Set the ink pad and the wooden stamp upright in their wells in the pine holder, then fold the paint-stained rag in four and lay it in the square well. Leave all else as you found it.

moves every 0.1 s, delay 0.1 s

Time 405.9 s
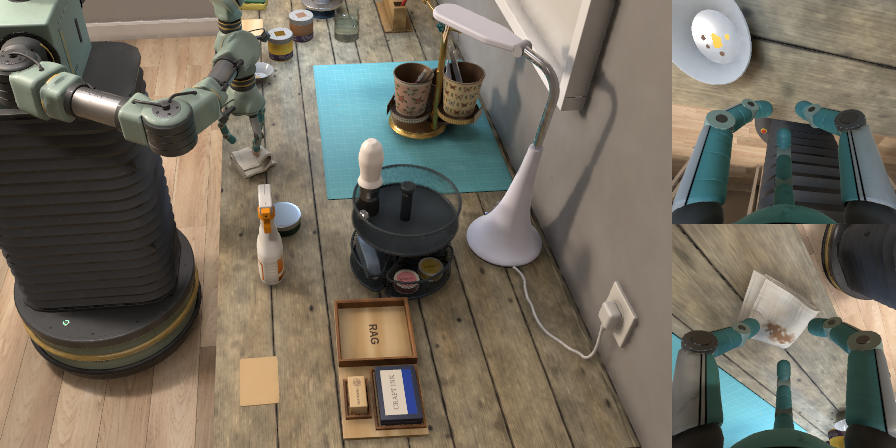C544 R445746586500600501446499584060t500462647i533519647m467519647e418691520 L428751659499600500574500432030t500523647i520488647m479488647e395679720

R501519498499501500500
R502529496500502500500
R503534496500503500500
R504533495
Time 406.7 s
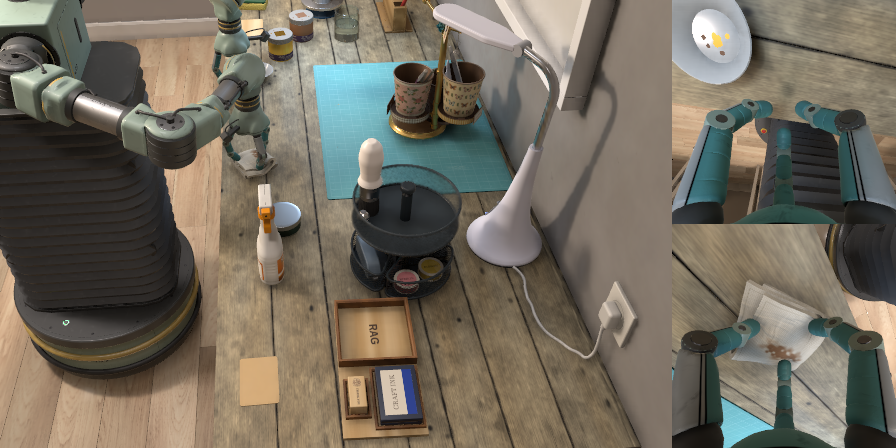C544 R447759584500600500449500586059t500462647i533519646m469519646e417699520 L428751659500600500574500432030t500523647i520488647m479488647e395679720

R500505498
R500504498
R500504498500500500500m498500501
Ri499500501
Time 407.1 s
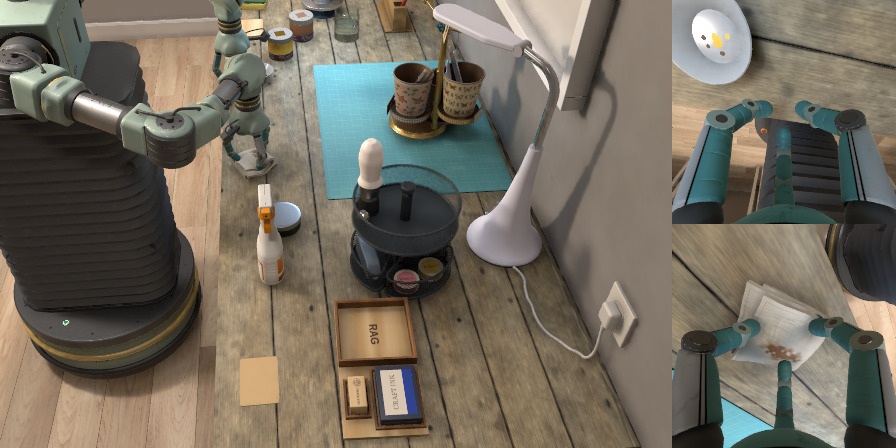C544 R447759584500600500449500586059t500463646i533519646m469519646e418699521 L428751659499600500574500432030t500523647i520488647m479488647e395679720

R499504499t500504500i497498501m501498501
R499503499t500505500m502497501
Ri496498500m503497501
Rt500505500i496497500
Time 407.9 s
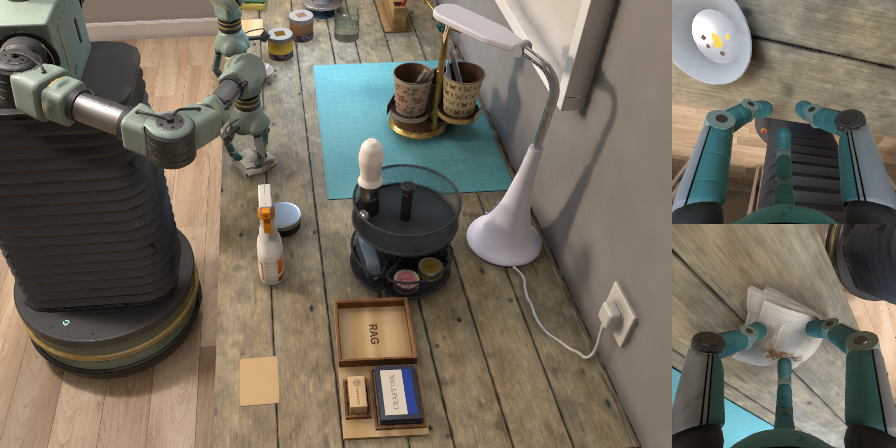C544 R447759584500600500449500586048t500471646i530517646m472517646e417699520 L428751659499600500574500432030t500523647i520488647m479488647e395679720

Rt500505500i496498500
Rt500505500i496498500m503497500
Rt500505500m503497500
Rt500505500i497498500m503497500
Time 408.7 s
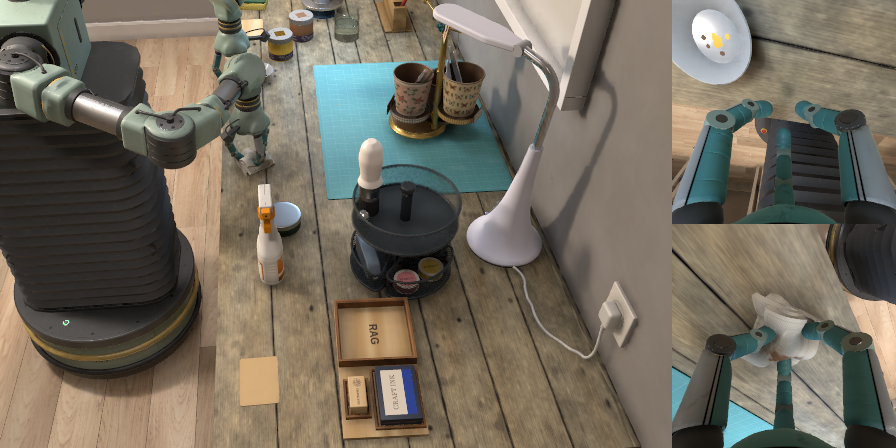C544 R447759584500600500449500586035t500481647i526515646m477514647e417699520 L428751659499600500574500432030t500523647i520488647m479488647e395679720

Rt500506499i496497500m505496499
R498504498t500501499i495497500m506496499
R499503499
Ri498498500m500499500
Rt500508497i492495497m508495497
R499504498t500514494i484491493m515491492
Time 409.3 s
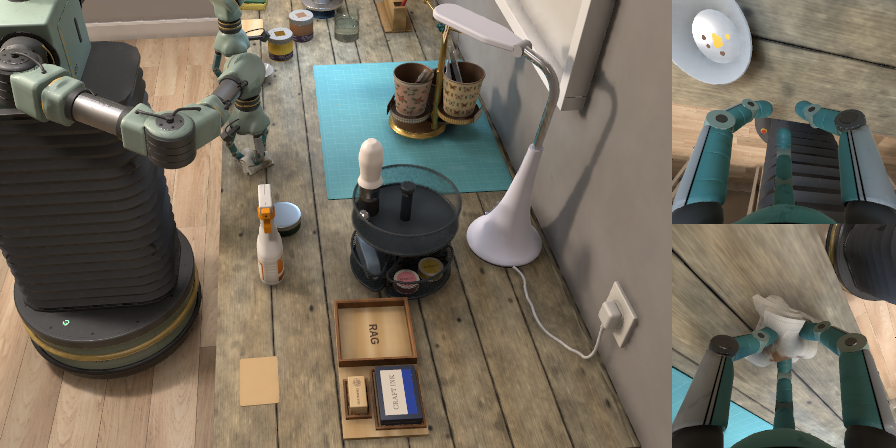C544 R447759584500600500449500586030t500482647i524514647m480512647e417699520 L428751660499600500574500432030t500523647i520488647m479488647e395679720

Rt500518491i479488489m521487488
hold
R498502499i484490492
Rm517489491
hold
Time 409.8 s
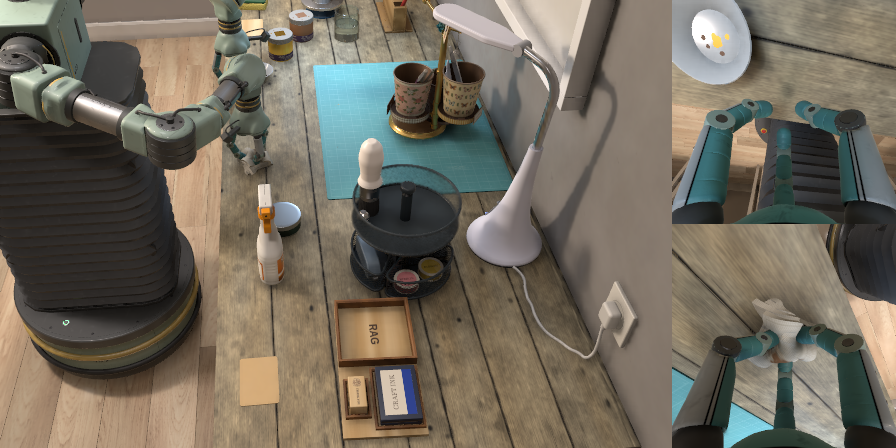C544 R447759584500600500449500586020t500487645i518511644m484511645e417699520 L428751659499600500574500432030t500523647i520488647m479488647e395679720

hold
R499488500
R498477499
R499463499
R499453499
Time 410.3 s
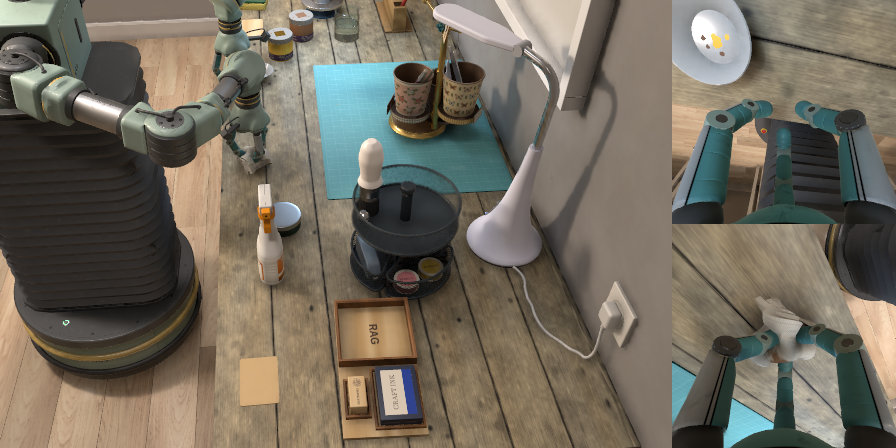C544 R447754584500600500449500586019t500487645i518511645m484511645e418696520 L428751659499600500574500432030t500523647i520488647m479488647e395679720

R499445495
R499440489
R500436481
R501433474
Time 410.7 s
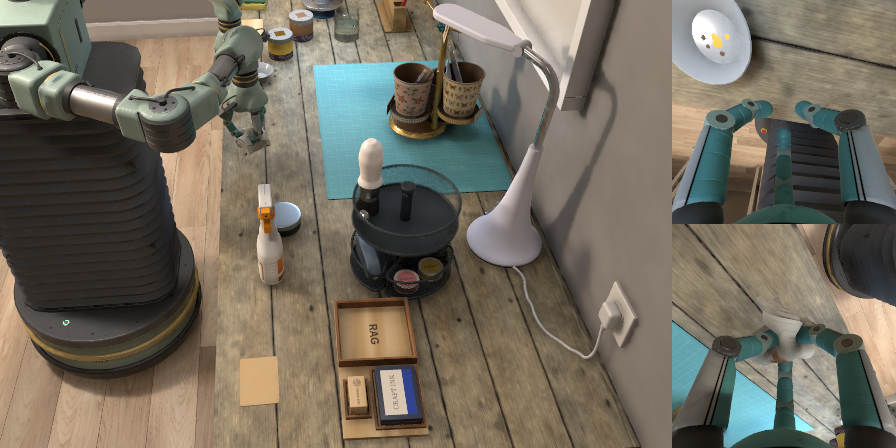C544 R447739582500600500449500586019t500487645i518511645m484511645e418688519 L428751659499600500574500432030t500523647i520488647m479488647e395679720

R502431470
R502430468
R502430468
R501430468
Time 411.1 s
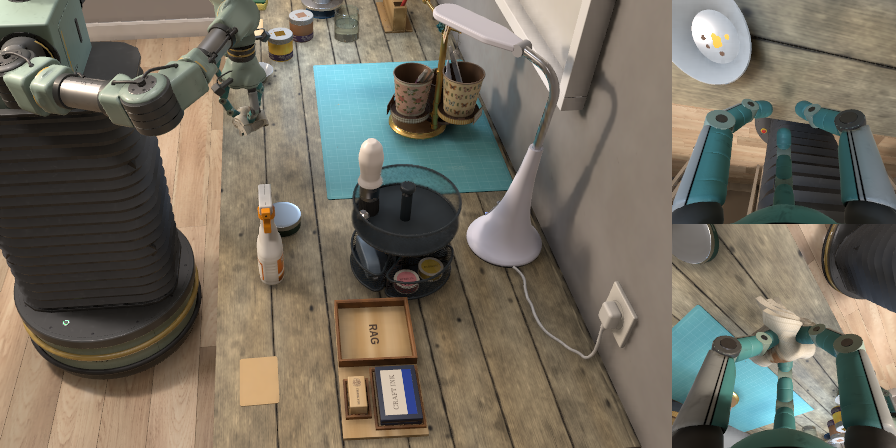C544 R448718573500600500449500586019t500487645i518511645m484511645e414674514 L428751659499600500574500432030t500523647i520488647m479488647e395679720

R501430469
R501431469
R501436471
R501443474
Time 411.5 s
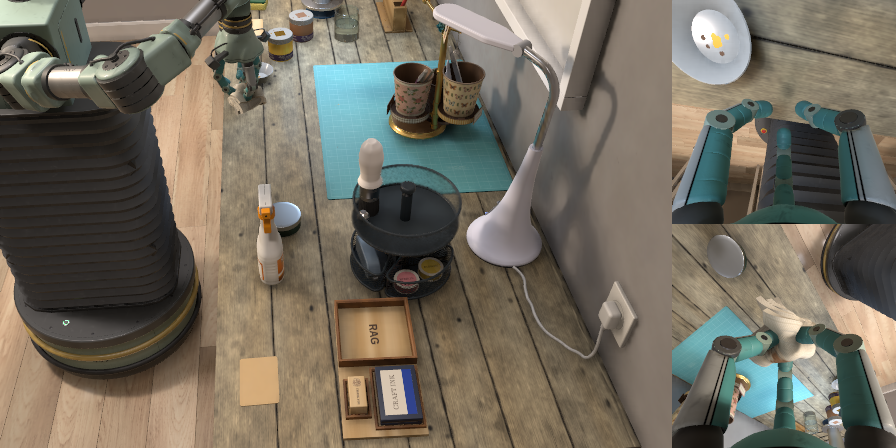C544 R449695562500600500449500586019t500487645i518511645m484511645e406656510 L428751659499600500574500432030t500523647i520488647m479488647e395679720

R501458481
R500471488
R499485494
hold
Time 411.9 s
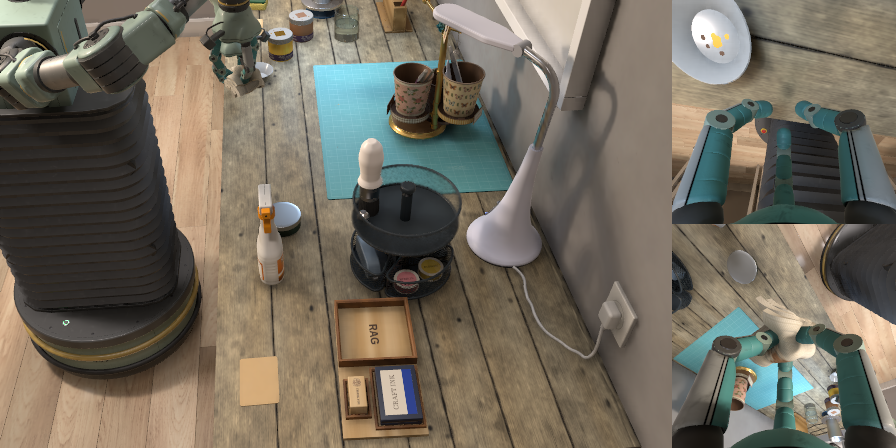C544 R450683557500600500449500586019t500487645i518511645m484511645e402648510 L428751659499600500574500432030t500523647i520488647m479488647e395679720

R499497499
R499498500
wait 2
B501498500
B504490500
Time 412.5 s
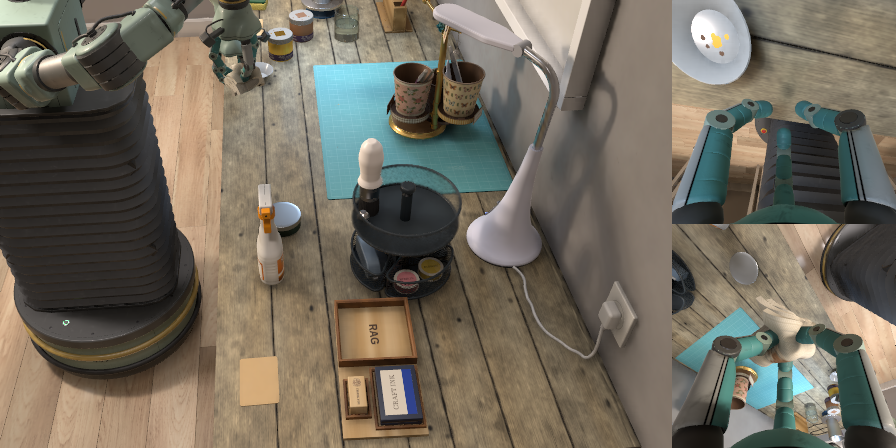C544 R450683556500600500449500586019t500487645i518511645m484511645e402648510 L428751659499600500573500432030t500523647i520488647m479488647e395679720

B508479500
B513467500
B517457500
B520448500
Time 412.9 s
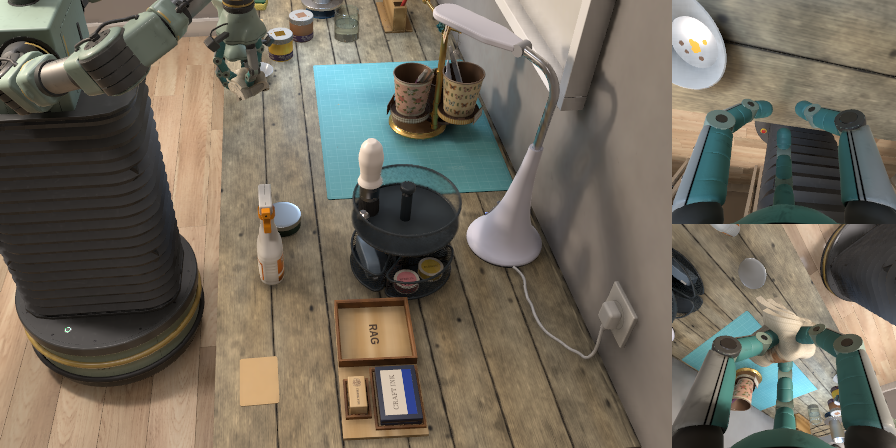C544 R456683546500600499449501586019t500487645i518511645m484511645e408648499 L434751649500600500573500432030t500523647i520488647m479488647e401679708

B523442500
B525437500
B526434501
B526433501
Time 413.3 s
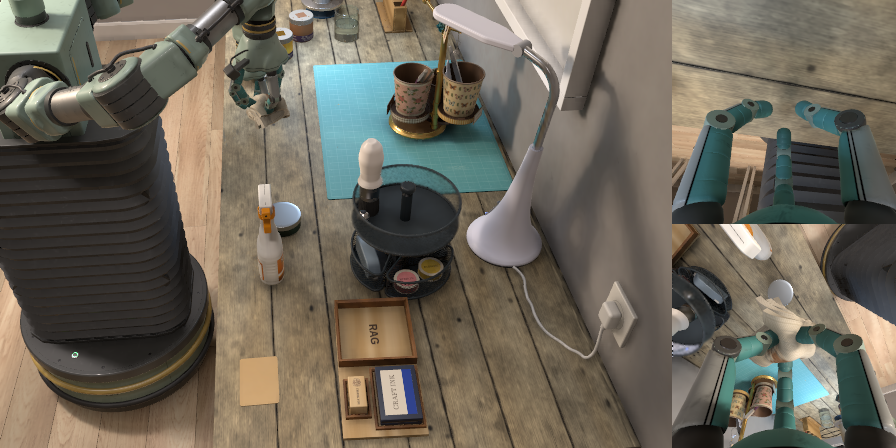C544 R468683522500600500449500586019t500487645i518511645m484511645e420648476 L446751625499600500574500432030t500523647i520488647m479488647e413679685

B526435500
B525439500
B522444500
B519451500
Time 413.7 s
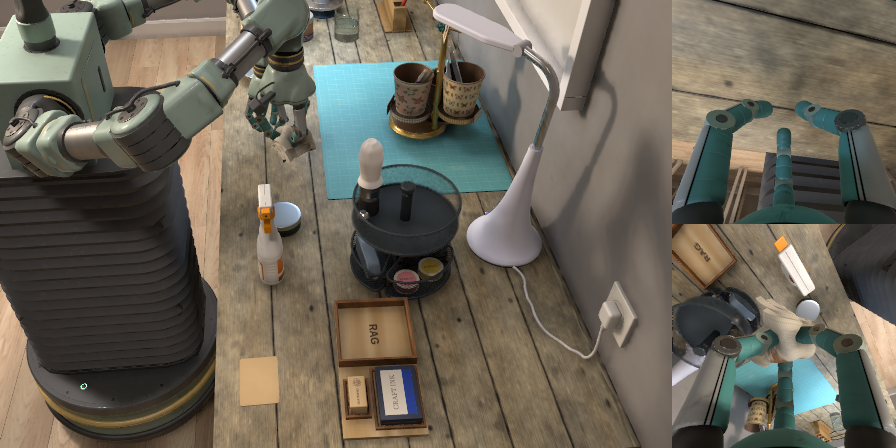C544 R481683498500600500449500586019t500487645i518511645m484511645e433648452 L459751601499600500574501432030t500523647i520488647m479488647e425679662

B515460500
B512471500
B507482500
hold
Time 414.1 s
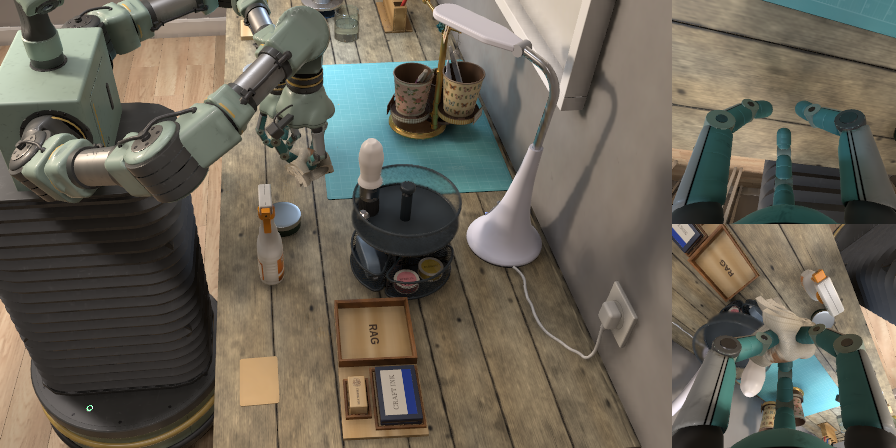C544 R487683485500600500449500586019t500487645i518511645m484511645e439647440 L465751588499600500574501432030t500523647i520488647m479488647e431679650

hold
hold
hold
hold
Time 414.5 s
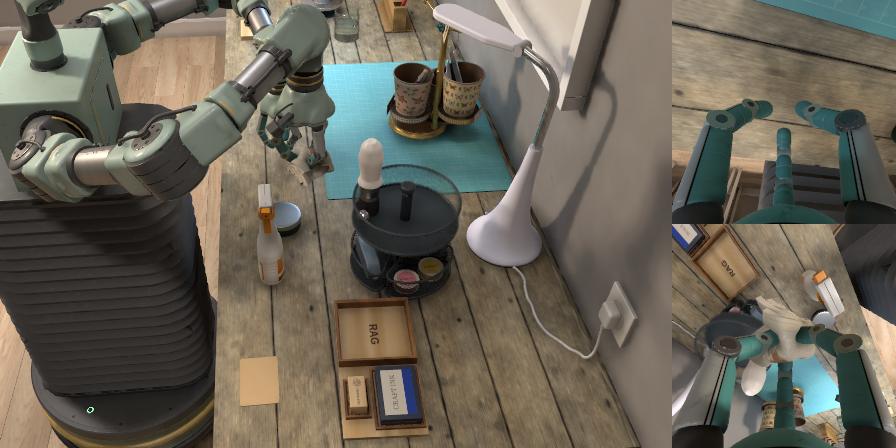C544 R487683487500600499449501586019t500487645i518511645m484511645e439648440 L465751589500600500574500432030t500523647i520488647m479488647e431679649

hold
hold
hold
hold
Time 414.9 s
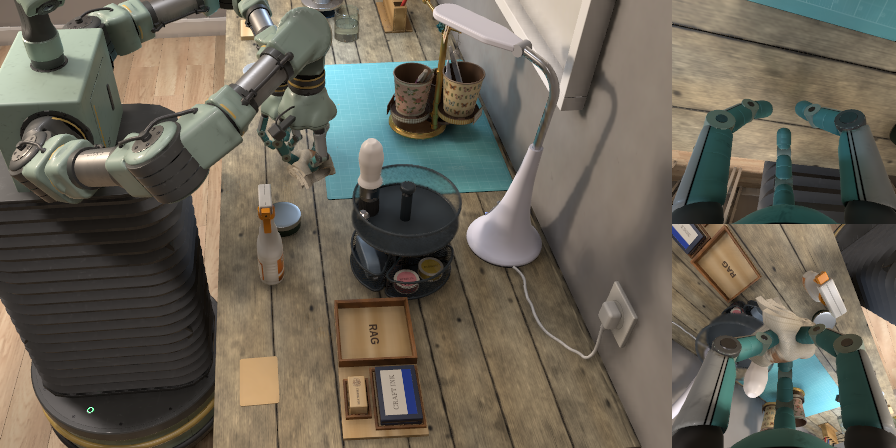C544 R487683486500600500449500586019t500487645i518511645m484511645e439648440 L465751589499600500574501432030t500523647i520488647m479488647e432679649

R508498490500494500500
R518499478500487500500
R531502463500479500500
R538508454500473499500
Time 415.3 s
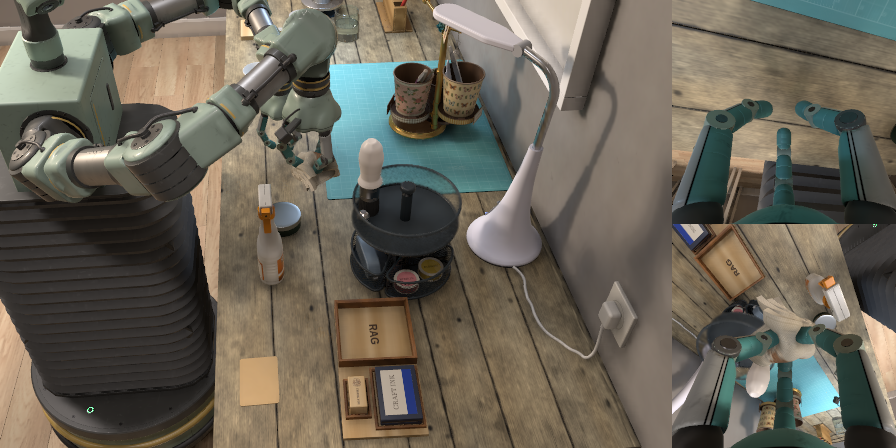C544 R492683481500600500440500580019t500487645i517511645m484510645e439647440 L465751589499600500574500432030t500523647i520488647m479488647e432679649

R540522453500468499500
R537536456500466499500t500515493
R531551463500466500500
R526560468500467499500m518490490
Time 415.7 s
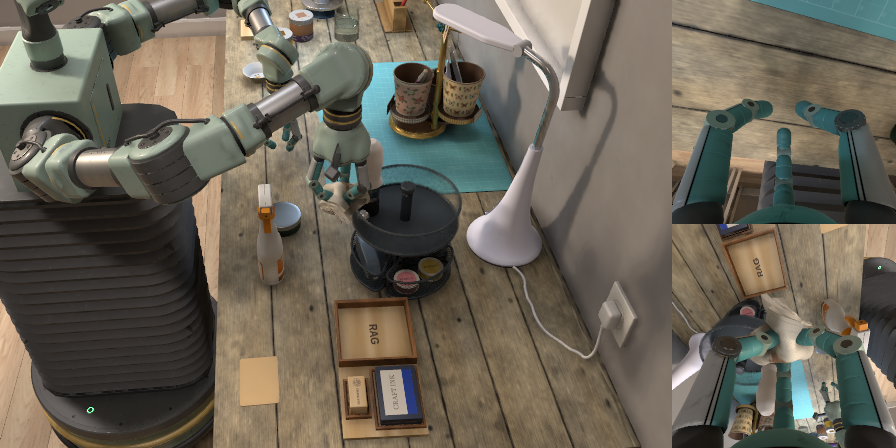C544 R504692467500600501417500555019t500487645i516513644m483509645e441651440 L465751589499600500574500432030t500523647i520488647m479488647e432679649

R521566474500469499500
R518568477500470499500t500515492i487488492
R517569480499471499500
R516568480499472500500
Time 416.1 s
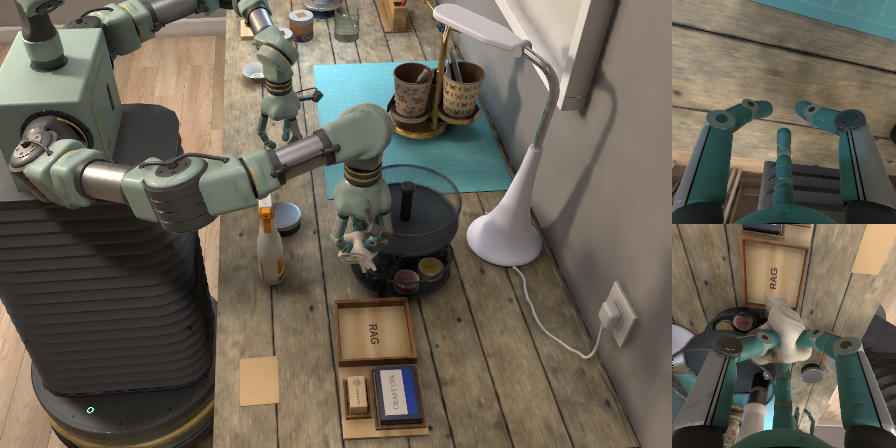C544 R510711460500600501404500529018t500487646i514513644m482508645e444660437 L465751589499600500574500432030t500523647i520488647m479488647e432679649

R514564482500474500500
R513557484500477500500
R509543488500482499500
R506529493500487499500
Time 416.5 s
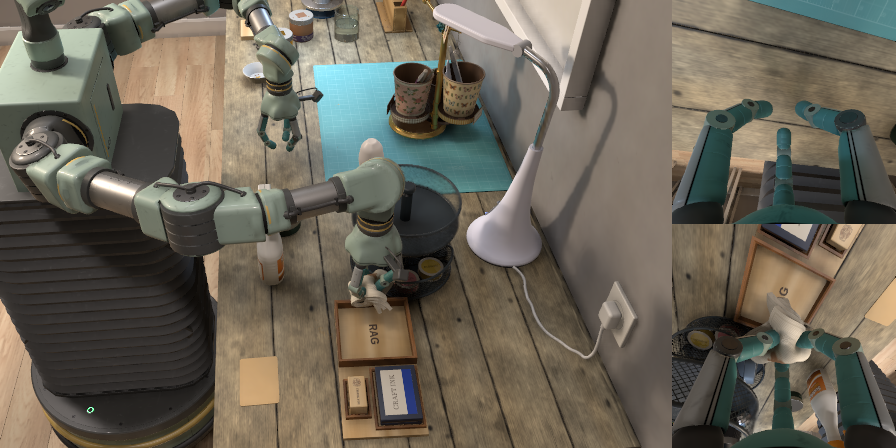C544 R516733454499600500400499499018t500487646i513514644m482507645e447674437 L465751589499600500574500432030t500523647i520488647m479488647e431679649

R502515497
hold
hold
hold
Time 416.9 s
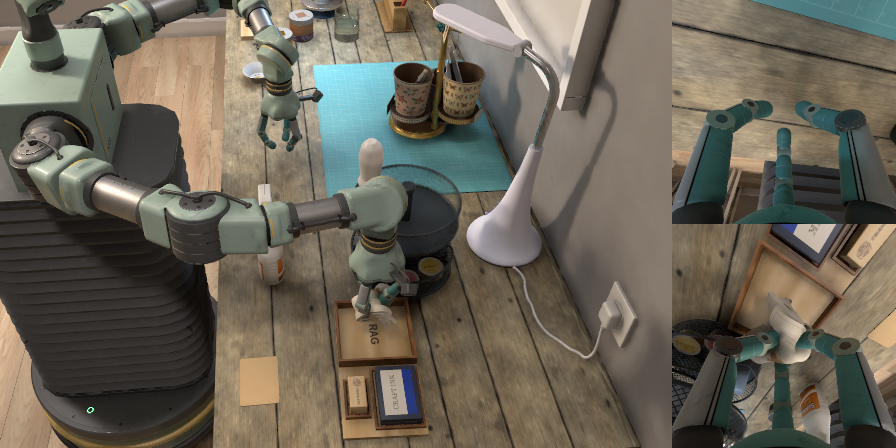C544 R517737453500600500400500493018t500487646i513514644m482507645e447676437 L465751589499600500574500432030t500523647i520488647m479488647e431679649

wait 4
R499507500
R499517500
R500528500
R500533501
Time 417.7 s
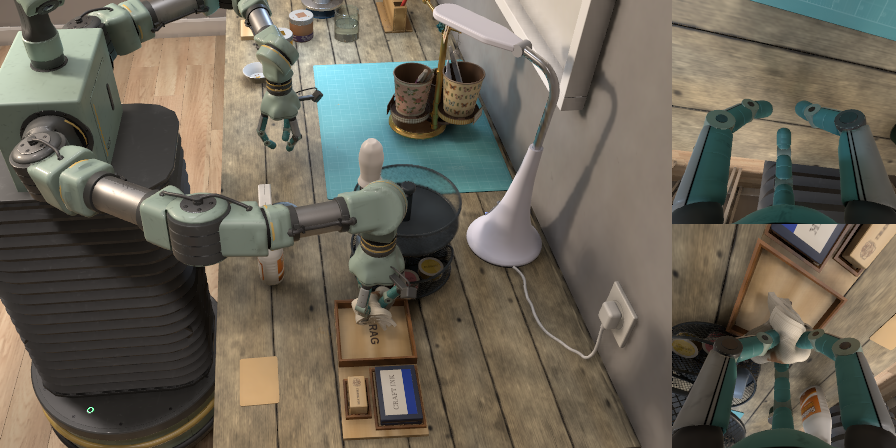C544 R517740453500600500400500493018t500487646i513514644m482507645e448677437 L465751589499600500574500432030t500523647i520488647m479488647e431679649

R500531501
R500526501
R499521501
R498518501
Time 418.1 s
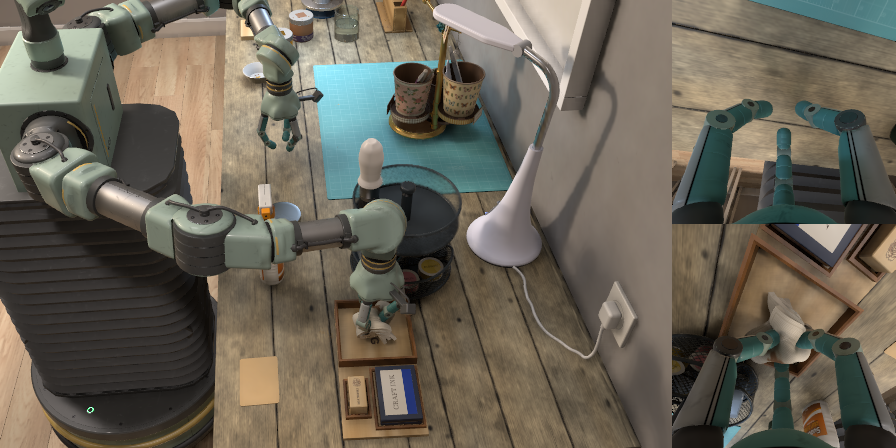C544 R518751453500600500400500493018t500487646i513514644m482507645e449684437 L465751589499600500574500432030t500523647i520488647m479488647e432679649

R498512501
hold
hold
hold
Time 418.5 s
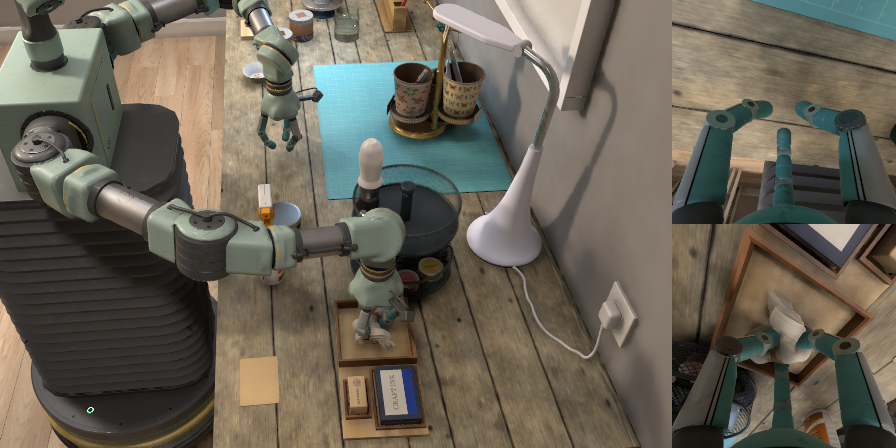C544 R517755453500600500400500493018t500487646i513514644m482507645e449686437 L465751589499600500574500432030t500523647i520488647m479488647e431679649

hold
Rt500511494i493489494m517494492
Rt500492500i507497500m501503498
Rt500471502i523507503m483513502
Rt500466501i528511503m477517501
R499498500499500500500t500471499i524512501m477515500
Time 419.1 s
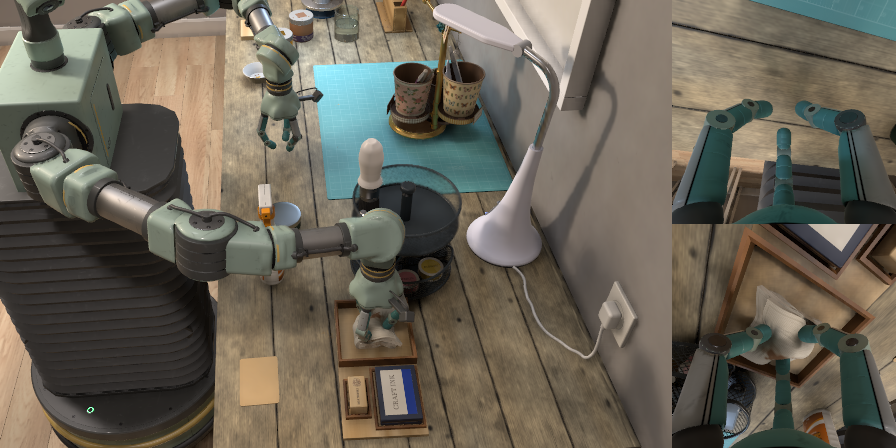C544 R517755453500600500400500493046t500468647i526516646m473514646e449686437 L465751589499600500574500432030t500523647i520488647m479488647e431679649

Rt500488499i512506500m488508500
Rt500498500i506503500m496503500
R498498501i501500500
R498493501t500501500m500499500
R498483501
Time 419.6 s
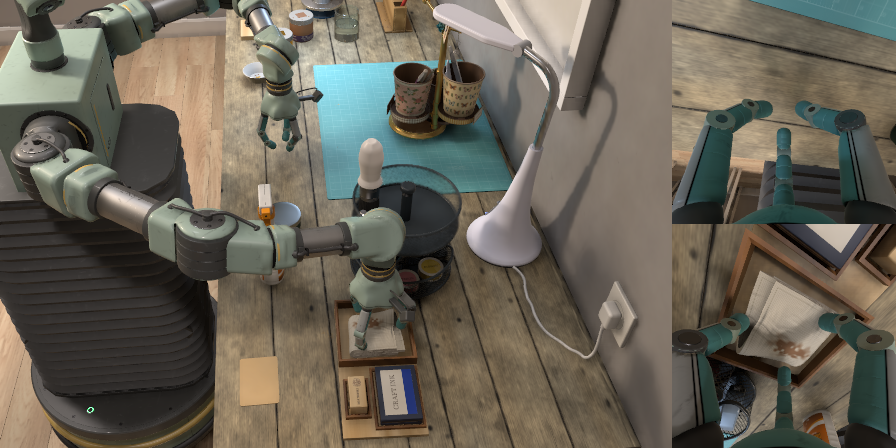C544 R518755452500600500400500493083t500451647i543525647m457525647e449686437 L465751589499600500574500432030t500523647i520488647m479488647e431679649

R497471500
R494461500
R485456499
R471455498
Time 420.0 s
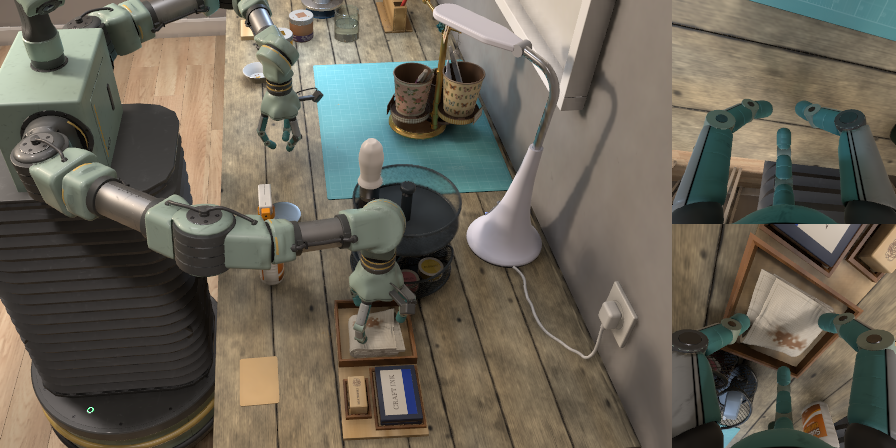C544 R517746452500600500400500493082t500451647i543524647m457524647e447680436 L465751589499600500574500432030t500523647i520488647m479488647e431679649

R458456497
R449457496
R447460496
R449462496
